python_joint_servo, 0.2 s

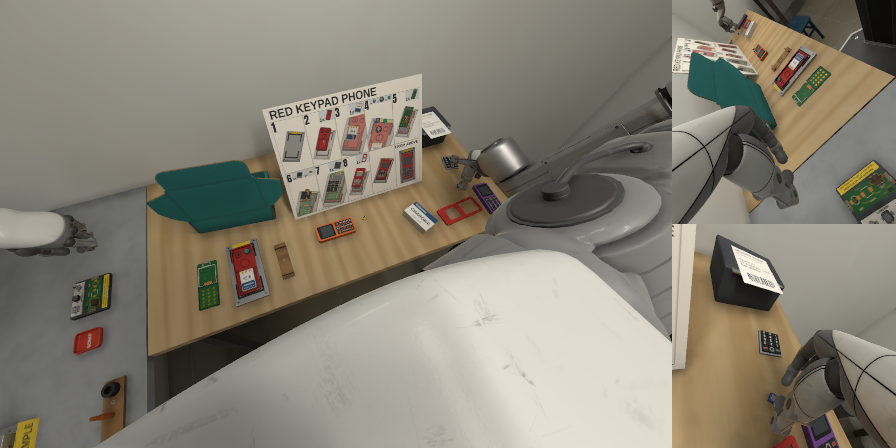R joints 44 103 -112 119 0 -46 145, 364 -619 828, 0 0 -100, 60 -80 0, 6, tips 17 35 122, 18 67 124, 7 47 81, -11 44 71. L joints 59 82 -69 119 99 -52 -61, 562 337 958, 29 19 -94, 16 96 24, 2, tips 17 -37 122, 19 -64 124, 7 -47 81, -11 -43 71. Torso joints 761. Base. Head -29 60. Camera 112 -33 1442, 43 -24 -87, -48 -87 0
right.servo_j([0.770, 1.794, -1.963, 2.074, 0.004, -0.803, 2.537])
right.gripper.move(0.006)
right.move_thumb(0.017, 0.035, 0.122)
right.move_index(0.018, 0.067, 0.124)
right.move_middle(0.007, 0.047, 0.081)
right.move_ring(-0.011, 0.044, 0.071)
left.servo_j([1.038, 1.435, -1.212, 2.069, 1.730, -0.903, -1.073])
left.gripper.move(0.002)
left.move_thumb(0.017, -0.037, 0.122)
left.move_index(0.019, -0.064, 0.124)
left.move_middle(0.007, -0.047, 0.081)
left.move_ring(-0.011, -0.043, 0.071)
torso.move(0.761)
base.move(0.000, 0.000, 0.000)
head.move(-0.506, 1.049)

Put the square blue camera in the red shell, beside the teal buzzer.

right.servo_j([0.750, 1.762, -1.961, 2.047, -0.016, -0.807, 2.567])
left.move_thumb(0.018, -0.038, 0.122)
